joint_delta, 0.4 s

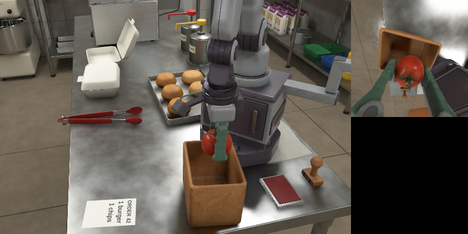R joints -8 21 145 0 18 63, 248 33 1073, -7 -1 -100, -82 -57 6, 58. Camera 775 250 1509, -71 -44 -55, -52 86 -1

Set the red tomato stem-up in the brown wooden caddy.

R495587505505408500497
